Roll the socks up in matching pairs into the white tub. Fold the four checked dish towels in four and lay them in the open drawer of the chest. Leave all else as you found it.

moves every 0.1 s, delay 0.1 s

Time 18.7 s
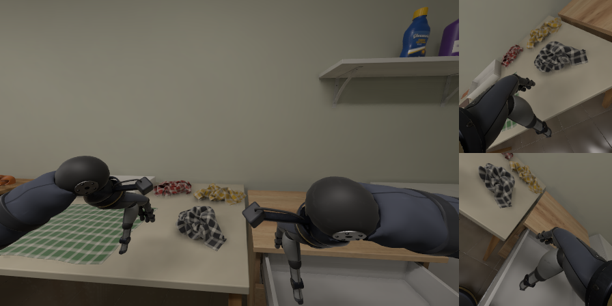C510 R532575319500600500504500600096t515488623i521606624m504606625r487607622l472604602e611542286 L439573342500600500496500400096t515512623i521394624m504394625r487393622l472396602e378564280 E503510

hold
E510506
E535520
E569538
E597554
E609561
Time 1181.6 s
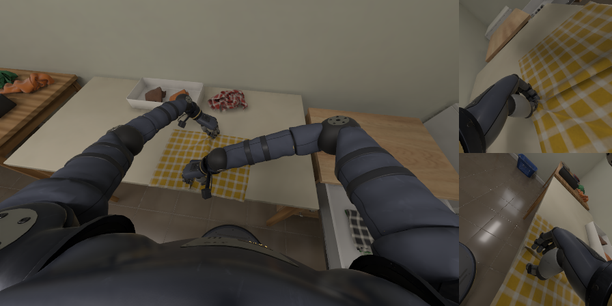C558 R468650305500600500401500517034t515522624i521571625m504571625r487572622l472574610e567574306 L477661374499600500401499517000t511449620i518441626m503442625r487448622l473446609e427589313 E508558

R511513502
R510514502
R507515501
R505515500
R503514500
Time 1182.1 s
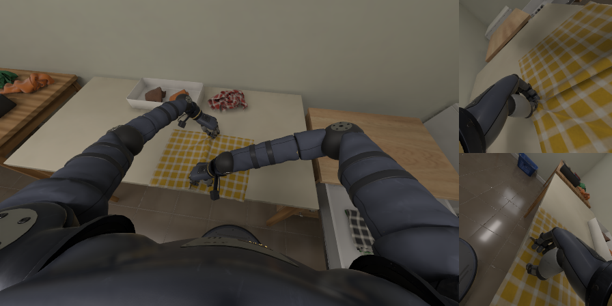C558 R473658306500600500401500517034t515522624i521571625m504571625r487572622l472574610e571577305 L477661374499600500401499517000t511449620i518441626m503442625r487448622l473446609e427589313 E508558

R502511500
R501507499
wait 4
R500500500
R500501500
hold
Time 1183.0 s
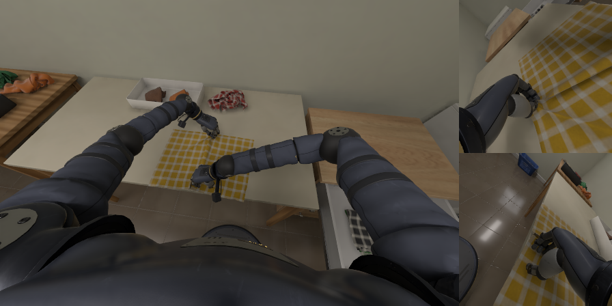C558 R474662306500600500401500517034t515522624i521571625m504571625r487572622l472574610e571581303 L477661374499600500401499517000t511449620i518441626m503442625r487448622l473446609e427589313 E508558

R501501500
R504501499
R507502499
R509502498
R509501498 L500500501
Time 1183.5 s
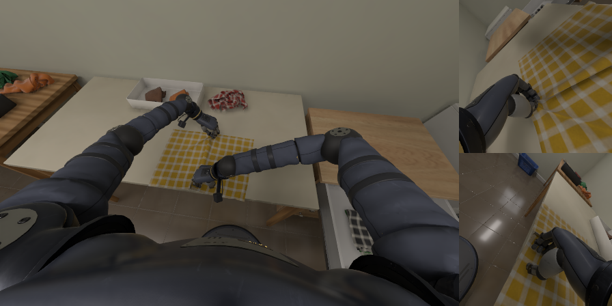C558 R476662306499600500401499517033t515524624i521571625m504571625r487572622l472574610e573581303 L477661374499600500401499517000t511449620i518441626m503442625r487448622l473446609e427589313 E508558

R509501498500500499500t500498501
R509502499i500501500
R509502498
R509501498
R509501499t500497500
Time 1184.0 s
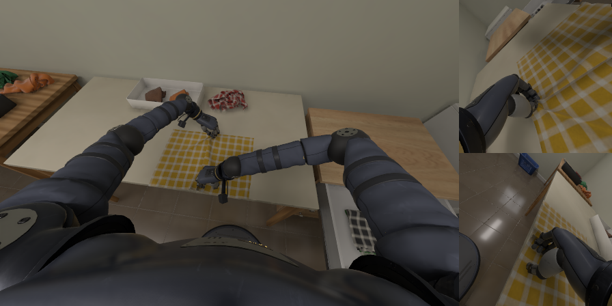C558 R480662305500600500401500517033t515524624i521572625m504571625r487572622l472574610e577580303 L477661375499600500401499517000t511449620i518441626m503442625r487448622l473446609e427589313 E508558

R509501499
R509501498i500499500
R508501498
R508501498
R509501498
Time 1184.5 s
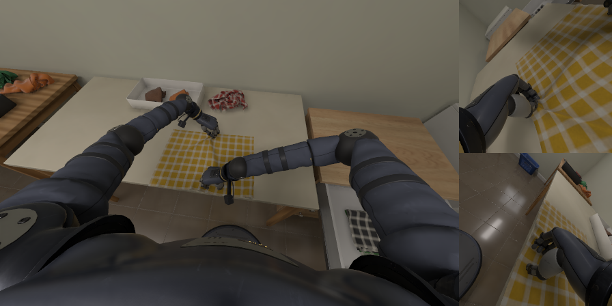C558 R484662305500600500401500517035t515522624i521572625m504571625r487572622l472574610e581580302 L477661375499600500401499517000t511449620i518441626m503442625r487448622l473446609e427589313 E508558

R509501498
R507501499
hold
Ri500500501
hold
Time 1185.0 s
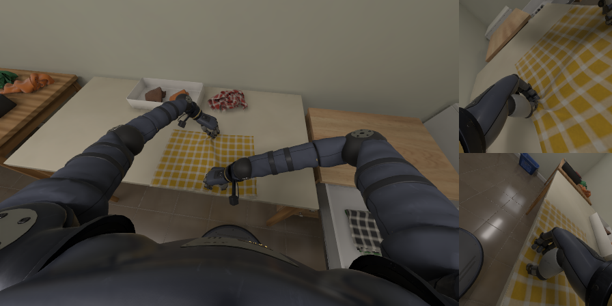C558 R488662304500600500401500517034t515522624i521571625m504571625r487572622l472574610e584579301 L477661375499600500401499517000t511449620i518441626m503442625r487448622l473446609e427589313 E508558

hold
R500494500
R498487500t500501500
R494484501i500500499
R490485501
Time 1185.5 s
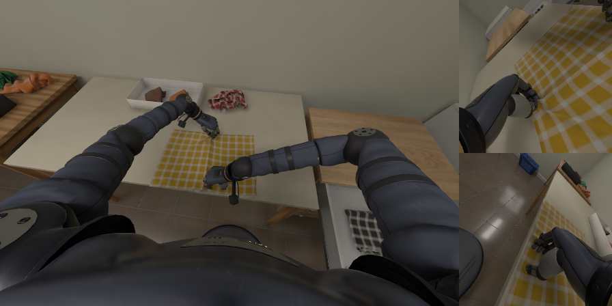C558 R487659304500600500401500517035t515521624i521571626m504571625r487572622l472574610e584578301 L476661375499600500401499517000t511449620i518441626m503442625r487448622l473446609e427589313 E508558

R483487503
R478490504
R477493504
R479496503
R487498502
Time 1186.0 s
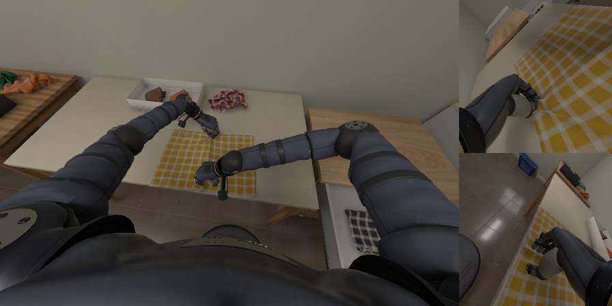C558 R478653305500600500401500517034t515522624i521571625m504571625r487572622l472574610e577576304 L477661375499600500401499517000t511449620i518441626m503442625r487448622l473446609e427589313 E508558

hold
hold
hold
hold
R498503503500501500500
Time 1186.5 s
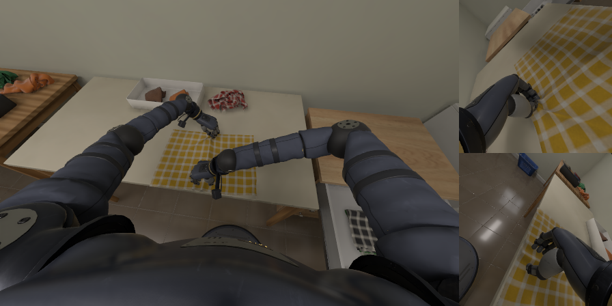C558 R475653306500600500401500517034t515522624i521571625m504571625r487572622l472574610e574576305 L476661375499600500401499517000t511449620i518441626m503442625r487448622l473446609e427589313 E508558

R496505506500502500500
R495508507500503501500
R495510506500503501500
R497511504500502500500
R498511503e495505499
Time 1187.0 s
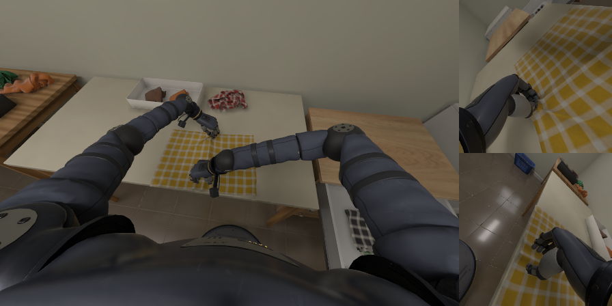C558 R473656309500600500402500521034t515522624i521571625m504571625r487572622l472574610e572579304 L477661375499600500401499517000t511449620i518441626m503442625r487448622l473446609e427589313 E508558

R499511501500501500500e496504499
R500510501
hold
hold
hold
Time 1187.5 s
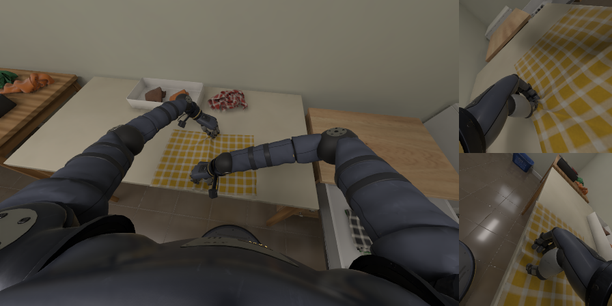C558 R473661310500600500403500522034t515522624i521571625m504571625r487572622l472574610e570581303 L476661375499600500401499517000t511449620i518441626m503442625r487448622l473446609e427589313 E508558

R500501500
hold
R500501500
R500501499
R500502499
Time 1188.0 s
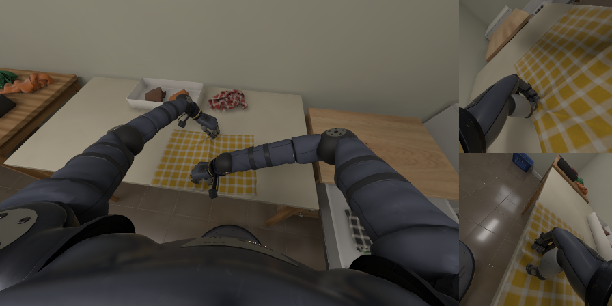C558 R473662310500600500403500522034t515522624i521571625m504571625r487572622l472574610e570581303 L477661375499600500401499517000t511449620i518441626m503442625r487448622l473446609e427589313 E508558

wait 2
R500501500
Rt500505499i500498500m500499500r500494500l500495500
R500502500t501517496i500492498m500496499
Rt503528492i499486497m500493498
Rt503526491i499486496m500492497r500498500l500497500
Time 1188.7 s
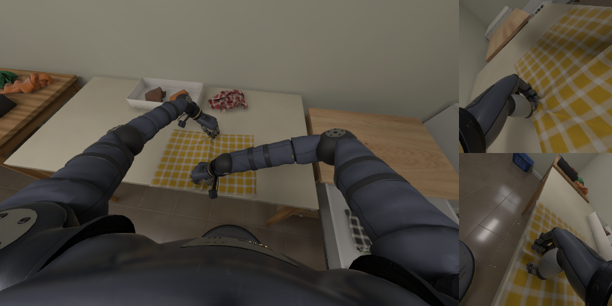C558 R472662310500600500403500522027t515527623i521569625m504570625r487567622l472570610e570582303 L477661375499600500401499517000t511449620i518441626m503442625r487448622l473446609e427589313 E508558

R501501500t501512496i500493498m500495499r500497500l500496500
R501501500t499498502i500499501r500496500l500495500
R500502500t499494503i500500501m500500501r500496500
Rt499492503i500501501m500500501r500497500l500497500
Rt499493503i500502501m500500501r500497500l500497500
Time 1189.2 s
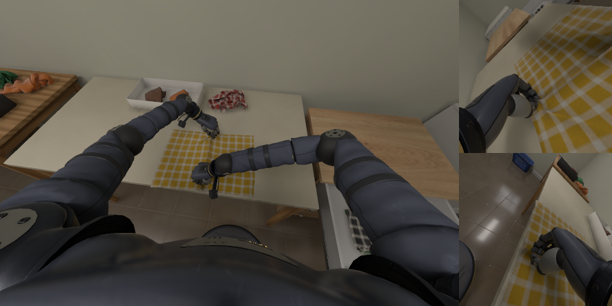C558 R472663310499600500403500522003t516543620i520559623m504563623r487562622l472564610e570582303 L477661375499600500401499517000t511449620i518441626m503442625r487448622l473446609e427589313 E508558

Rt499494502m500500501 L500500500
R501503499t499495502i500503502
Rt499493502i501505502m500502502r500503500l500503500
R501503500t499490502i501507501m500504501r500506500l500506500
R501503500t500490502i501507501m500504501r500507500l500507500
R501503500t500491502i500506501m500504501
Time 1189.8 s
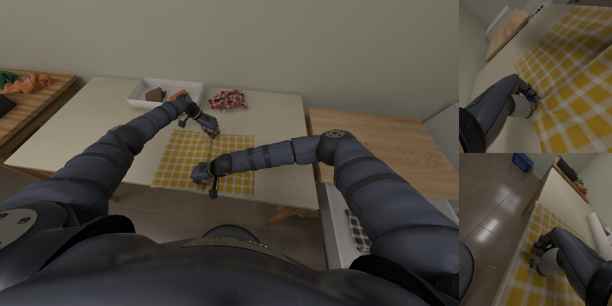C558 R472662310499600500403499522012t515535623i521561624m504563625r487562622l473564610e570582303 L476661375499600500401499517000t511449620i518441626m503442625r487448622l473446609e427589313 E508558

Rt500491502i500505501m500503501
Rt500500501i500502500m500501500r500495500l500495500
R501503500t501508498i500497499m500498499
Rt501515496i500492499m500495499
R501502500t502520493i500490497m500494498
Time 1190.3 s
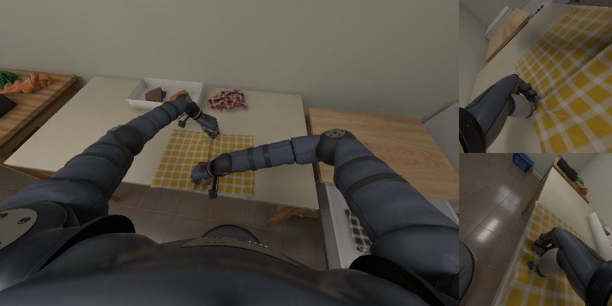C558 R472662310500600500403500522016t515534623i521565624m504565625r487562622l473564610e569582303 L476661375499600500401499517000t511449620i518441626m503442625r487448622l473446609e427589313 E508558

R501502500t503524489i499487496m500493498
R500502499t503521490i499488496m501493498r500498500l500498500
R500502499t502515493i499490497m500495499
Rt502513494r500497500l500498500
R500503500t501508497i500492498m500499500r500497500l500497500
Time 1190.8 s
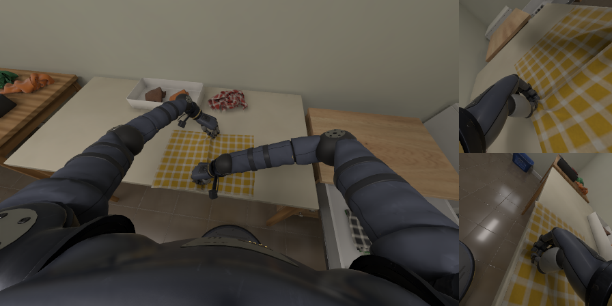C558 R472663310500600500403500522000t516547620i520559623m504557623r487560622l473562610e570582303 L476661375499600500401499517000t511449620i518441626m503442625r487448622l473446609e427589313 E508558

Rt501503500i500495500m500500501
Rt501507497i500493498m500499500
R501504500t501508497i500493498r500498500l500499500
R501504500t502517492i500488496m500496499l500498500
R501503500t503521489i500485495m501494498
Rt504525485i499483493m501494497
Rt504527484i499482492m501493497r500499500
Ri499481492m500493497
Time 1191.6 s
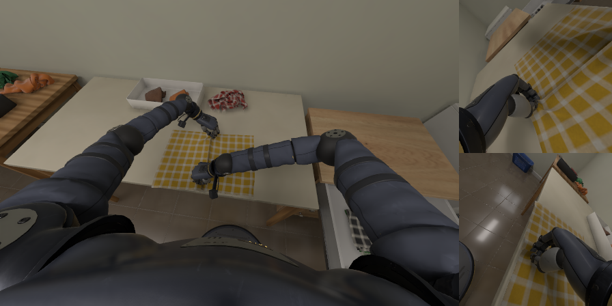C558 R472662310499600500403499522000t516546621i521559624m505556623r487556622l473557610e570582303 L476661375499600500401499517000t511449620i518441626m503442625r487448622l473446609e427589313 E508558

R501502500
Rt504527484r500499500l500499500
hold
Ri500480492
hold
Rt505527484m501493497
Rr500499500l500499500
hold
Rm500493497
R500500501500499500500 L500498500
R500494500500496500500t505528484 L501492501500498500500
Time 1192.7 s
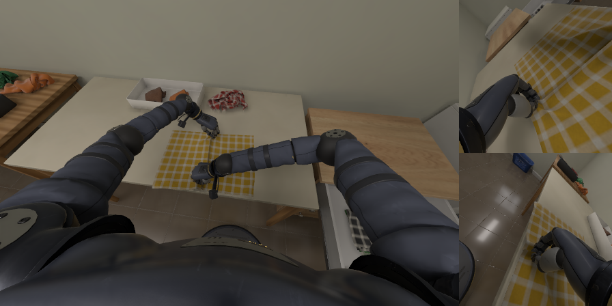C558 R472662310499600500402499522000t515547621i518559624m504555623r487554622l473555610e570582303 L476661375499600500401499517000t511449620i518441626m503442625r487448622l473446609e427589313 E508558

R499487499500494500500 L501487501500496501500
R497483498500493500500i502479492 L500485500500496501500
R497481497501494500500t506528483i502478491m501492497r500499500l500499500 L500484499500496500500
R497480497501495501500 L500482500500497501500
R497479497500496502500t504529483m501491496 L501480500500498501500
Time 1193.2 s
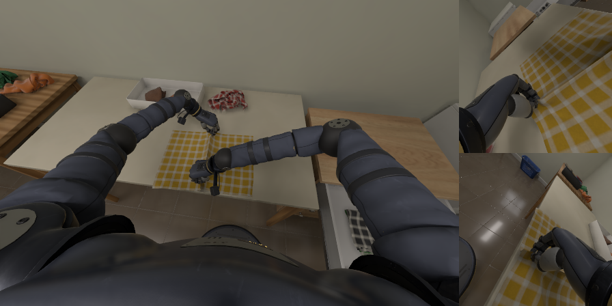C558 R472656309499600500401499512000t516547621i521559625m504555624r487553622l473555610e569575306 L477655375498600500401498511000t511449620i518441626m503442625r487448622l473446609e422587312 E508558

R497477497r500499499 L500478500500499502500
R496475497500500502500 L499476499500500502500
R495473496500501503500t504529482e503486503 L498473499500501502500
R495472496500501503500r500499500e502485503 L498470499500501502500
R494470496500501503500i498478490e503487502 L497469499500501503500
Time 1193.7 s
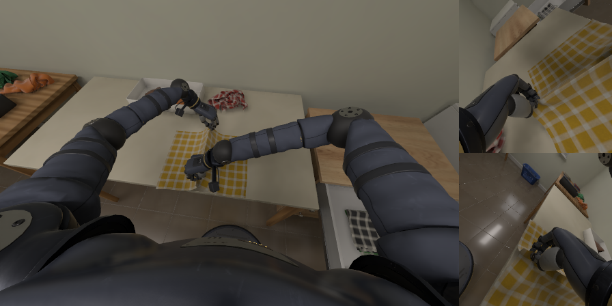C558 R469641308495600501401495510000t516548621i522559625m504555624r487553621l473554610e571565308 L476641374495600500401495510000t511449620i518440626m503442625r487448622l473446609e415580313 E508558

R494469495500501503500 L497468499501501503500
R495469495500501503500 L497468499501501503500
R495469494500501503500 L497467498500501503500
R495469494500501502500 L498467499500501502500
R495469494499501502500 L498468499500501502500
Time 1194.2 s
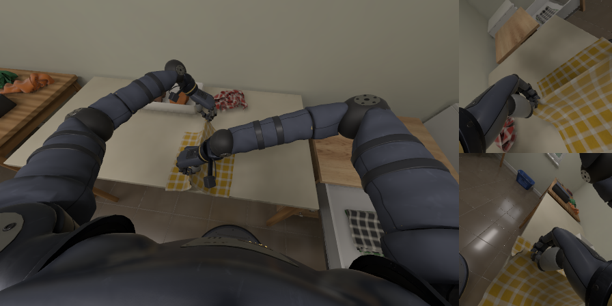C558 R467626306490599502401490511000t515548621i519559625m504555624r487552622l473554610e573560309 L475626373489599501401489512000t511449620i518440626m503442625r487448622l473446609e412574314 E508558

R495470495499501502500 L498469499501501502500
R496471494500500502500 L498471499501500502500
R497473494500500502500e501482501 L498473499
R497475494e500483501 L498474499500500501500
R496477495500501502500 L498475500500501502500
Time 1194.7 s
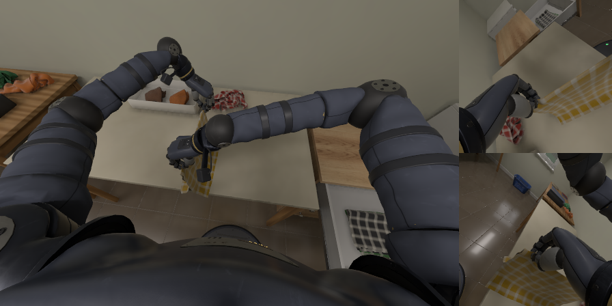C558 R464610304487599502402486512000t515548621i519559625m504555624r487552622l473554610e573551309 L473610371486599501402486513000t511449620i518440626m503442625r487448622l473446609e410567315 E508558

R496479495 L499477500
R498481495499500501500 L500480500501500501500
R498482495499500501500 L499481500501500501500
R498483495 L499482500
R498486496500500501500 L500486501
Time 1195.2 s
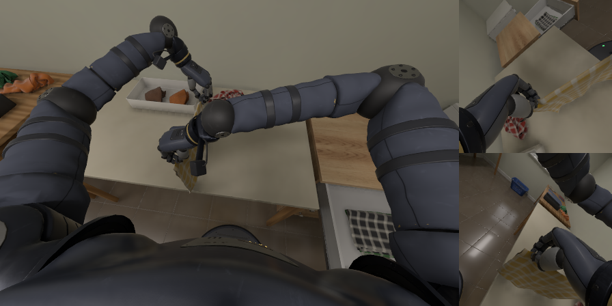C558 R463599303485599502402484513000t515548621i519559625m504555624r487552622l473554610e573546309 L472598370483599502402483513000t511449620i518440626m503442625r487448622l473446609e409561316 E508558

R499493496 L500492501
R499498497 L500498502500500501500
hold
hold
hold
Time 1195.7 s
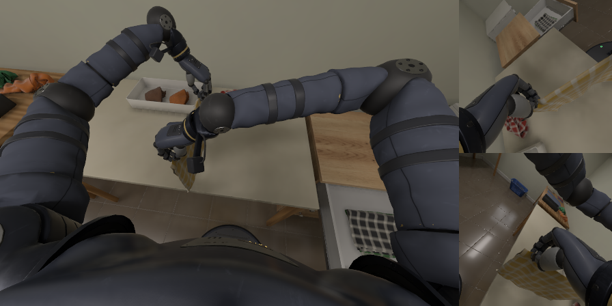C558 R463595303484599503402484513000t515548621i519559625m504555624r487552622l473554610e573544309 L472595370482598501403482514000t511449620i518440626m503442625r487448622l473446609e410560316 E508558

hold
hold
L501499502
hold
hold
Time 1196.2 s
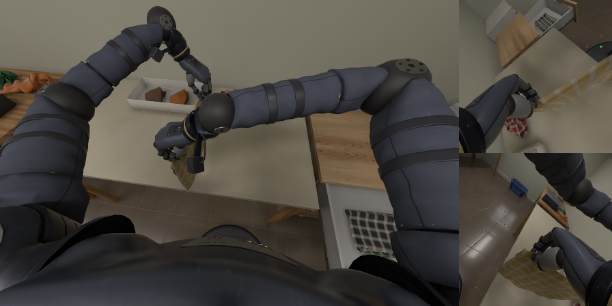C558 R463595303484599503402484513000t515548621i519559625m504555624r487552622l473554610e574544309 L472595370482598501403482514000t511449620i518440626m503442625r487448622l473446609e410560316 E508558

hold
hold
hold
hold
hold
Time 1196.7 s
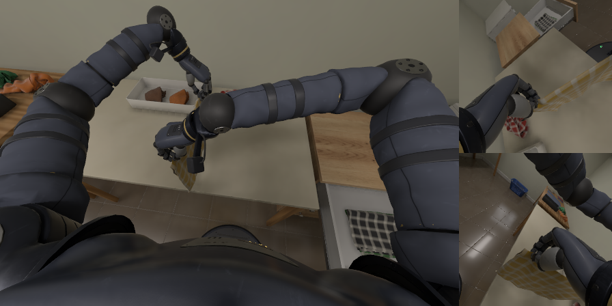C558 R463595303484599503402484513000t515548621i519559625m504555624r487552622l473554610e573544309 L472595370482598501403482514000t511449620i518440626m503442625r487448622l473446609e410560316 E508558

R500507496499500501500 L500507499
R500513495 L501514495501500499500
R501516495 L501517494
R502515496500500501500 L502516496
R504515497 L504516497501500500500
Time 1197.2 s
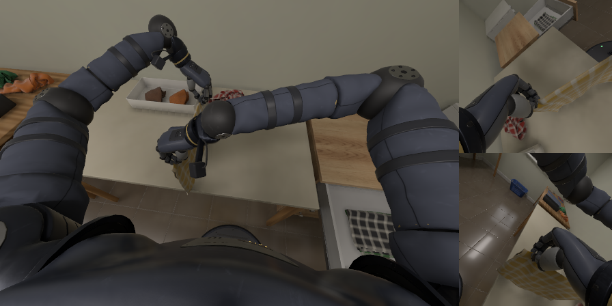C558 R463600301483599502402483513000t515548621i519559625m504555624r487552622l473554610e574549309 L472600368483599502402483513000t511449620i518440626m503442625r487448622l473446609e408563314 E508558

R507515498 L507515498
R511515497 L511515498
R516515497e514508496 L516515498
R519516497e518507495 L519515498
R520517496 L520516498
